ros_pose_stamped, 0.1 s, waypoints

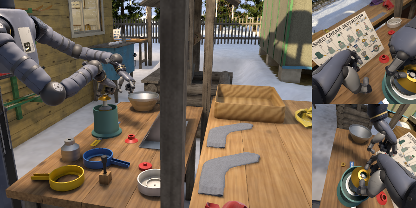R 435 145 213, -22 21 -95, 69 73 0, 19, tips 17 23 107, 18 69 108, 7 45 63, -10 43 56, -22 42 51. L 540 201 209, -14 -28 -95, -84 54 -3, 27, tips 16 -18 107, 16 -76 108, 6 -44 74, -10 -40 66, -22 -39 60. Base. Camera 669 -1314 614, 3 96 -29, 100 -3 -1
right_pose: {position: {x: 0.4347, y: 0.1445, z: 0.2126}, orientation: {x: -0.364, y: -0.918, z: -0.059, w: 0.142}}
right_gripper: {position: 0.0188}
right_thumb: {thumb_x: 0.0171, thumb_y: 0.0232, thumb_z: 0.1070}
right_index: {index_x: 0.0178, index_y: 0.0687, index_z: 0.1081}
right_middle: {middle_x: 0.0066, middle_y: 0.0453, middle_z: 0.0626}
right_ring: {ring_x: -0.0104, ring_y: 0.0434, ring_z: 0.0556}
right_little: {little_x: -0.0220, little_y: 0.0419, little_z: 0.0510}
left_pose: {position: {x: 0.5403, y: 0.2012, z: 0.2095}, orientation: {x: 0.470, y: -0.869, z: 0.089, w: 0.130}}
left_gripper: {position: 0.0266}
left_thumb: {thumb_x: 0.0164, thumb_y: -0.0183, thumb_z: 0.1067}
left_index: {index_x: 0.0161, index_y: -0.0757, index_z: 0.1077}
left_middle: {middle_x: 0.0063, middle_y: -0.0441, middle_z: 0.0742}
left_ring: {ring_x: -0.0102, ring_y: -0.0399, ring_z: 0.0659}
left_little: {little_x: -0.0216, little_y: -0.0392, little_z: 0.0599}
base: {forward: 0.0000, left: 0.0000, turn_left: 0.000}

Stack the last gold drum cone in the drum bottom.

right_pose: {position: {x: 0.4347, y: 0.1445, z: 0.1776}, orientation: {x: -0.365, y: -0.918, z: -0.058, w: 0.142}}
right_gripper: {position: 0.0033}
right_thumb: {thumb_x: 0.0175, thumb_y: 0.0301, thumb_z: 0.1044}
right_index: {index_x: 0.0191, index_y: 0.0595, index_z: 0.1045}
right_middle: {middle_x: 0.0067, middle_y: 0.0445, middle_z: 0.0632}
right_ring: {ring_x: -0.0102, ring_y: 0.0428, ring_z: 0.0557}
right_little: {little_x: -0.0214, little_y: 0.0415, little_z: 0.0515}
left_pose: {position: {x: 0.5414, y: 0.2013, z: 0.2097}, orientation: {x: 0.470, y: -0.869, z: 0.089, w: 0.130}}
left_gripper: {position: 0.0268}
left_thumb: {thumb_x: 0.0159, thumb_y: -0.0187, thumb_z: 0.1067}
left_index: {index_x: 0.0161, index_y: -0.0761, index_z: 0.1081}
left_middle: {middle_x: 0.0063, middle_y: -0.0440, middle_z: 0.0746}
left_ring: {ring_x: -0.0103, ring_y: -0.0398, ring_z: 0.0657}
left_little: {little_x: -0.0214, little_y: -0.0386, little_z: 0.0595}
base: {forward: -0.0009, left: 0.0000, turn_left: 0.000}
